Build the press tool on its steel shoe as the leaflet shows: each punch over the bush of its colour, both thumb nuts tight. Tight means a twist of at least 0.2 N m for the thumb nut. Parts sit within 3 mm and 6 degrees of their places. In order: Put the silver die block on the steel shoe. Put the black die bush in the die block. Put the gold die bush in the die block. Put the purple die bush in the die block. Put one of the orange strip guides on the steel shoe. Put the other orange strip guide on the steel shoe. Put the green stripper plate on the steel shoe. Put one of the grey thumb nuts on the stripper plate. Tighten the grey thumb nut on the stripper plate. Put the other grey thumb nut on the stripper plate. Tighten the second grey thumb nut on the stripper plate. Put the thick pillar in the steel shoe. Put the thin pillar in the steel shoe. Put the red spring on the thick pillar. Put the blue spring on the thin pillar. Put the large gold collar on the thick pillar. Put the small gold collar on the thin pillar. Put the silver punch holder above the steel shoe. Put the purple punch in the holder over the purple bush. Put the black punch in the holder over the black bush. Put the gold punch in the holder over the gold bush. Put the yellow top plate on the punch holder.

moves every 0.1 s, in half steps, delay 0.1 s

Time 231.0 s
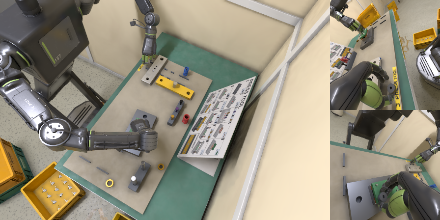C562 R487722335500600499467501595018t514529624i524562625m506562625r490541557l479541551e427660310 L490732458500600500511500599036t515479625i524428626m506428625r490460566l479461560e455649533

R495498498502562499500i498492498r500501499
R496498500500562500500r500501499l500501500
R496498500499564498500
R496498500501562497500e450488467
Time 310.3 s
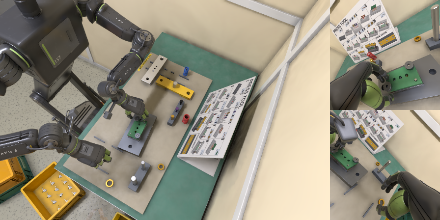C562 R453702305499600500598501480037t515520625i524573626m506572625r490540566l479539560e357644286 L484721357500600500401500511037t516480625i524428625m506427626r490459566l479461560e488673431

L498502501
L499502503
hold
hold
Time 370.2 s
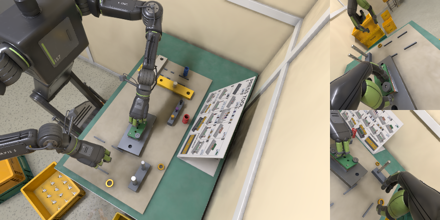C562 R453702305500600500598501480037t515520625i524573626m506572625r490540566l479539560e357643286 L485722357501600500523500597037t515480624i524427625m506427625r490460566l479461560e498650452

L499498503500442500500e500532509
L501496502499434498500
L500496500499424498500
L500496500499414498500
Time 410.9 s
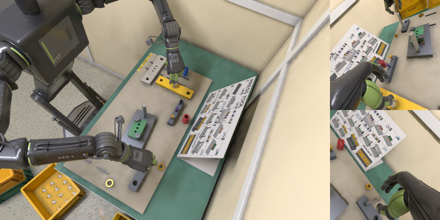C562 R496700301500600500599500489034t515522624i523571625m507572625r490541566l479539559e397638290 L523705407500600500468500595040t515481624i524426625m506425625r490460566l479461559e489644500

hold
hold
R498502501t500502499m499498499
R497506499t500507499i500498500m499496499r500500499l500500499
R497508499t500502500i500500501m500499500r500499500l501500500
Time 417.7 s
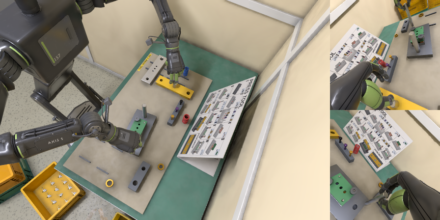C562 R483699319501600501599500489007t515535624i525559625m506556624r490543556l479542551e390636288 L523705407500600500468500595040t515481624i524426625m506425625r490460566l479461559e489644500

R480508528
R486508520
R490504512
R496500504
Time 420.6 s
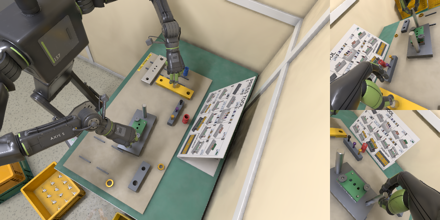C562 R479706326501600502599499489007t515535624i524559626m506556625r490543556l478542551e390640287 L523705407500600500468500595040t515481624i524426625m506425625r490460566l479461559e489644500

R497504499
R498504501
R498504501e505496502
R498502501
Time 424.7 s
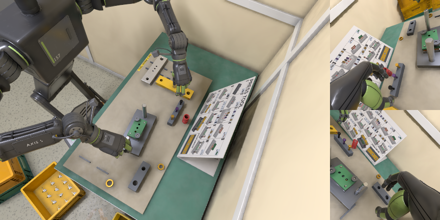C562 R470696312500600500599500483049t515515624i524579626m506579625r490540566l479539559e376636285 L531704389499600501468499595045t515483624i524423625m506422625r490460566l479461559e496645481

R466500450500506500500 L532506442e510508426
R466500450500506500500 L533516444e505512424
R466502450500506500500 L533526446
R465506452498506501500 L532534448
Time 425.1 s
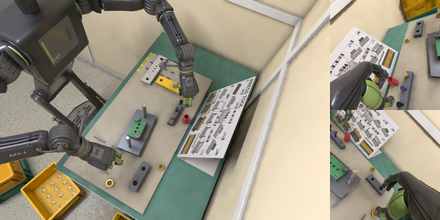C562 R463696300500600501598500479049t515515624i524579626m506579625r490540566l479539559e365639285 L539706375499600501469499595045t515483624i524423625m506422625r490460566l479461559e498647464

R471506463 L526534458
R479502475500504500500 L517526471
R489500487 L508514489
L502502499
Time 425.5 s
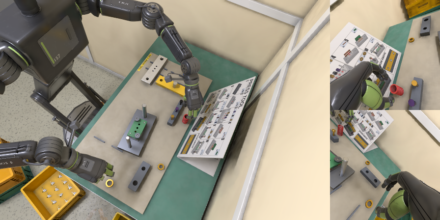C562 R457698291500600501597500475049t515515624i524579626m506579625r490540566l479539559e358641286 L545714365499600501469499595045t515483624i524423625m506422625r490460566l479461559e497653450

hold
hold
L497498504
hold
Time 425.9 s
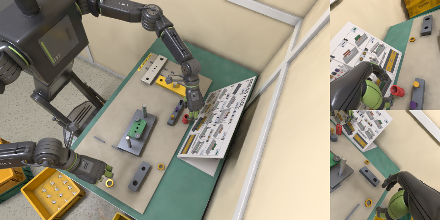C562 R457698291500600500597500475049t515515624i524579626m506579625r490540566l479539559e357642286 L545714364500600500468500595045t515483624i524423625m506422625r490460566l479461559e497654449

L499506503
L502522504
L502534504
L501536502
L500536500
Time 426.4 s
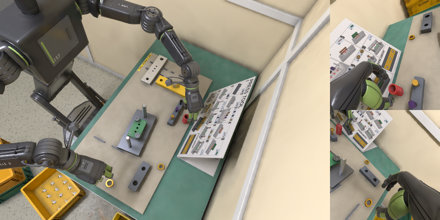C562 R457698290500600500597500475049t515515624i524579626m506579625r490540566l479539559e357642286 L546719364500600500468499595045t515483624i524423625m506422625r490460566l479461559e497657448

L498536501
L495528503
R497496504 L497512504
hold
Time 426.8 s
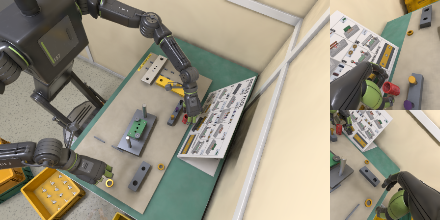C562 R457698290500600500597500475049t515515624i524579626m506579625r490540566l479539559e357642286 L546727364499600500468500595045t515483624i524423625m506422625r490460566l479461559e495661446

hold
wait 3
R499498503 L498500505
hold
hold
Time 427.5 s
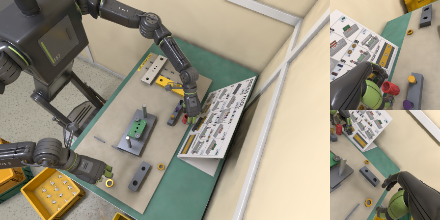C562 R457698290500600500597500475049t515515624i524579626m506579625r490540566l479539559e357642286 L546727364500600500468500595045t515483624i524423625m506422625r490460566l479461559e495662446

hold
Lt500494500i500505500m500504500
hold
Lt500495500i500505500m500504500
Lt500496500i500505500m500504500
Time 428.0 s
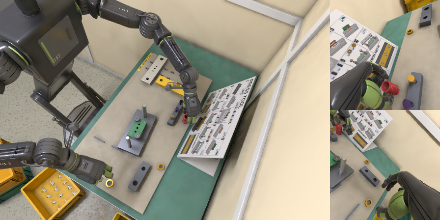C562 R457698290500600500597500475049t515515624i524579626m506579625r490540566l479539559e357642286 L546727364500600500468500595038t515479624i524427626m506425625r490460566l479461559e495662446

Lt500496500i500505500m500504500
Lt500496500i500506500m500504500
Lt500496500i500506500m500504500
Lt500496500i500503500m500504500
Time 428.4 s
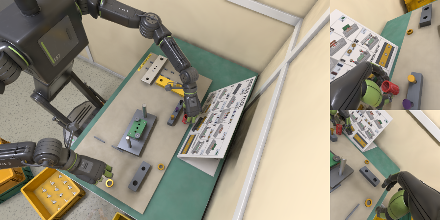C562 R457698291500600500597500475049t515515624i524579626m506579625r490540566l479539559e357642286 L546727364500600500468500595028t515474624i524433626m506430625r490460566l479461559e495662446

Lt500501500i500500499m500504501
Lm500504500
Lm500505500
Lm500506500
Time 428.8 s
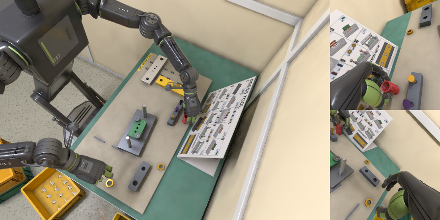C562 R457698291500600500597500475049t515515624i524579626m506579625r490540566l479539559e357642286 L546727364500600500468500595025t515475625i524433625m506435626r490460566l479461559e495662446

Lt500495499i499500500m500501499
L497490504t500493499i499501500r500499498l500499498
L497476504t500493499m500500499r500500497
L499454503i500502500m500503499r500500497l501500497e505470502
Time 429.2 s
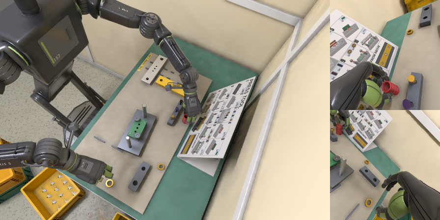C562 R457698290500600500597500475049t515515624i524579626m506579625r490540566l479539559e357642286 L546727364500600500468500595024t515474624i523433625m506436625r490460565l479461559e495662446

L496432502i500503500m500504499r500500497l500500498
L494420501t500494498i500504499m500505498l500500498
L490418503r500499498l500499498
L481424503t500492498r500499498l500499498
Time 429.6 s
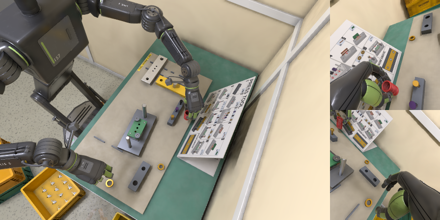C562 R457698290500600500597500475049t515515624i524579626m506579625r490540566l479539559e357642286 L545714364500600500468500595023t515473624i524434625m506436625r490460561l479460556e497654449

L471434505t500491498r500500497l500499498
L456442506r500499497l500499498e503458525
L442446504l500499498e502454530
L428450504
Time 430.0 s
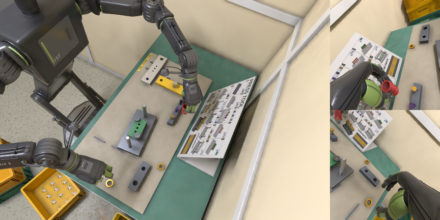C562 R457698290500600501597500475049t515515624i524579626m506579625r490540566l479539559e357642286 L539700364500600500468500595022t515473624i524434625m506436625r490459558l479459553e498644455

L422458505i499504499r499499498l500500499
L419468504
L421478503
L424486504e496474511
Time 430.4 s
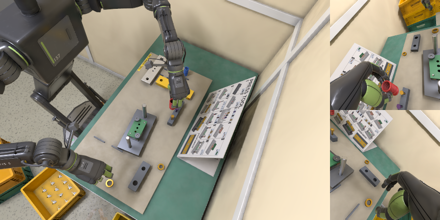C562 R457698291500600501597500475049t515515624i524579626m506579625r490540566l479539559e357642286 L523691365500600500468500595022t515473624i524434625m506436625r490457556l478459551e498636462

L425490506e495474509
L425492506e496480506
L420496506e496484502
L427496505500500500500
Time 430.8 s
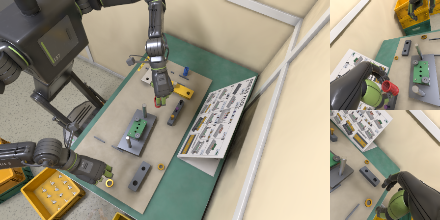C562 R457698290500600501597500475049t515515624i524579626m506579625r490540566l479539559e357642286 L506689365500600500468500595022t515473624i524434625m506436625r490457556l478459551e497631464

L442498504
L462498503
hold
hold
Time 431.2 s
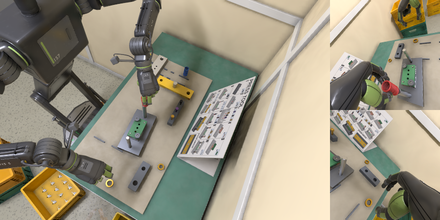C562 R457698290500600500597500475049t515515624i524579626m506579625r490540566l479539559e357642286 L494689366500600500468500595022t515473624i524434625m506436625r490457556l478459551e496628464

L499498503
hold
L497498504
L500502504497500504500
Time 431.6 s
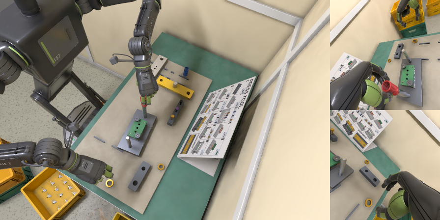C562 R457698291500600500597500475049t515515624i524579626m506579625r490540566l479539559e357642286 L493689366500600500468500595022t515473624i524434625m506436625r490457556l478459551e496628464

L503504505498500505500
L504506507499500507500
L501506506496500506500
L501504506496500506500t501492499
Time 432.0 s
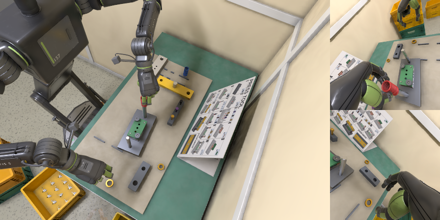C562 R457698291500600500597500475049t515515624i524579626m506579625r490540566l479539559e357642286 L494691366496600499468500595022t515473624i524434625m506436625r490457556l478459551e497630465

L501502506
L500500504499500503500
hold
hold
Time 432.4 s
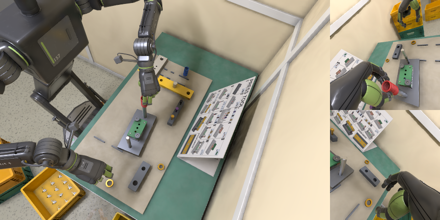C562 R457698291500600500597500475049t515515624i524579626m506579625r490540566l479539559e357642286 L494692367493600498468500595022t515473625i524434625m506437625r490457556l478459551e497632466

L499498503
L498502501
L499506503
L499508503
L499508503
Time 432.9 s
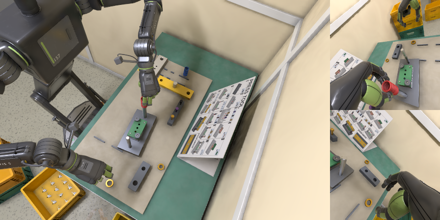C562 R457698290500600500597500475049t515515624i524579626m506579625r490540566l479539559e357642286 L494693366493600498468500595022t515473625i524434625m506437625r490457556l478459551e497632466

L499508503
L499508503
L499508503
L499506503
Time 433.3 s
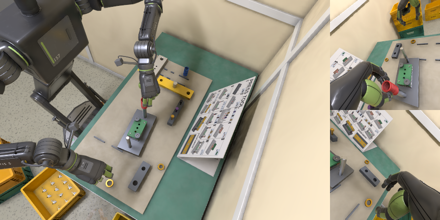C562 R457698291500600500597500475049t515515624i524579626m506579625r490540566l479539559e357642286 L494695366493600498468500595022t515473625i524434625m506437625r490457556l478459551e497634466

L499502503
L499500503
hold
hold
hold
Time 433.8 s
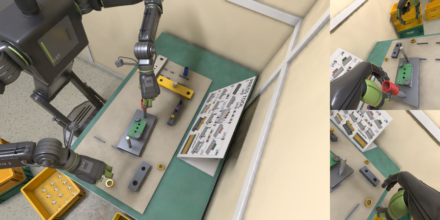C562 R457698291500600500597500475049t515515624i524579626m506579625r490540566l479539559e357642286 L494696366493600498468500595022t515473625i524434625m506437625r490457556l478459551e497634466

hold
L497504504
L497512504
L499522503e502506495
L501528502
L502530504
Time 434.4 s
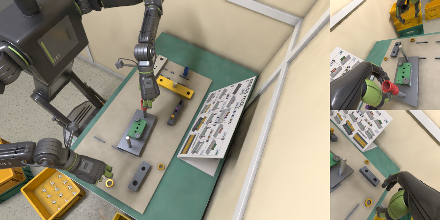C562 R457698291500600500597500475049t515515624i524579626m506579625r490540566l479539559e357642286 L494699366493600498468500595022t515473625i524434625m506437625r490457556l478459551e498635465

L500530504
L500530504
L500530504
L497532504
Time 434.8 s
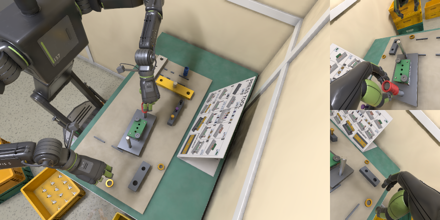C562 R457698290500600500597500475049t515515624i524579626m506579625r490540566l479539559e357642286 L494706366493600498468500595022t515473625i524434625m506437625r490457556l478459551e498639465

L499532503
L499530503
L499528503
L499530503e502514490
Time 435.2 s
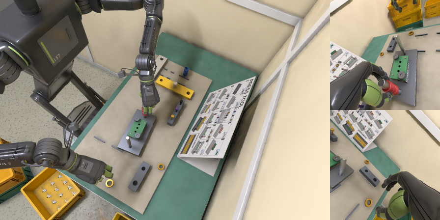C562 R457698290500600500597500475049t515515624i524579626m506579625r490540566l479539559e357642286 L494714366493600498468500595022t515473625i524434625m506437625r490457556l478459551e498644464

L499528503
L497522504
L498516505
L500506504
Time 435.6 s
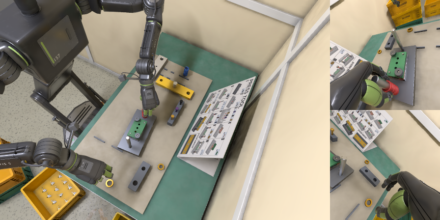C562 R457698290500600500597500475049t515515624i524579626m506579625r490540566l479539559e357642286 L494720366493600498468500595022t515473625i524434625m506437625r490457556l478459551e498647463

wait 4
L500500504
hold
hold
L499502503t500494498i500503499m500502499
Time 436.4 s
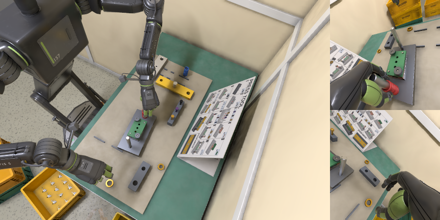C562 R457698290500600500597500475049t515515624i524579626m506579625r490540566l479539559e357642286 L494721367493600498468500595022t515473625i524434625m506437625r490457556l478459551e498648463

Lt500498500i500501500m500501500
L499502503t500501500i500499500m500499500
Lt500503500i500497500m500497500
Lt500505500i500495500m500495500
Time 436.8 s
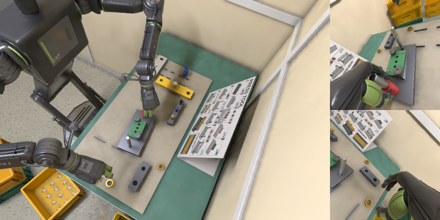C562 R457698291500600500597500475049t515515624i524579626m506579625r490540566l479539559e357642286 L494722367493600498468500595024t515474625i524432625m506435625r490457556l478459551e498648463

Lt500509500i500490500m500490500r500500503l500501502
Lt500507500i500494500r500501504l501502506
Lt500504500i500498500r500502507
Lt500501500r500501504l500500502
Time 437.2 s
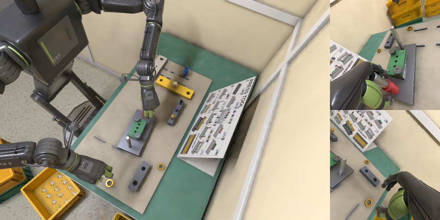C562 R457698291500600500597500475049t515515624i524579626m506579625r490540566l479539559e357642286 L494722367493600498468500595041t515482625i524424625m506426625r490458559l479460555e498648463

Lr500499503l500500502
Lr500500502
Lr500500502l501501503
hold
Lr500501501
L496498502r500501501
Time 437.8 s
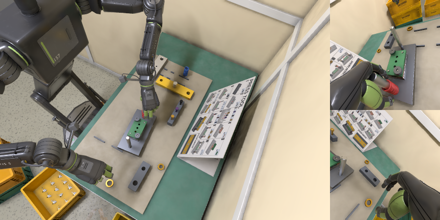C562 R457698290500600500597500475049t515515624i524579626m506579625r490540566l479539559e357642286 L494722367493600498468500595042t515482625i524425625m506425625r490459565l479461560e498648463

hold
L499482503r500500501
L500456504
L498436505
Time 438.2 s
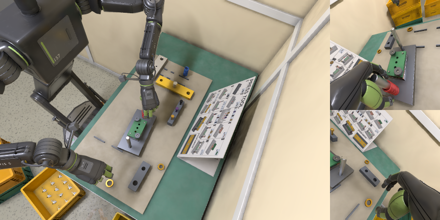C562 R457698290500600500597500475049t515515624i524579626m506579625r490540566l479539559e357642286 L494719367493600498468500595042t515482625i524425625m506425625r490460566l479461560e498648463

L497430504e498456505
L499430503
L500430504
L500446504
